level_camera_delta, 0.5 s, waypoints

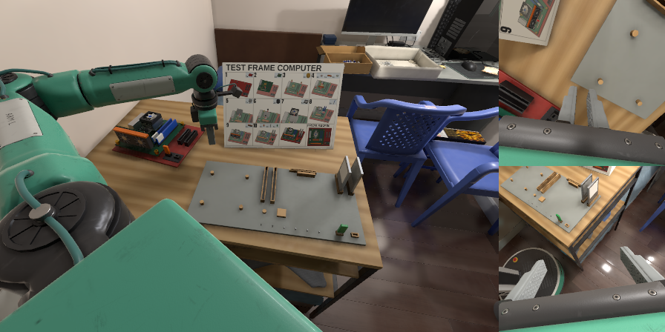R 476 285 107, -39 73 56, 80 -4 60, 110. L -121 445 532, -1 100 1, 20 1 -98, 16. Base. Head 40 47. Camera 572, 0 73 68, 100 0 0

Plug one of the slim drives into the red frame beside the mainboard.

R500500500 L693481460500435499500 B500500500
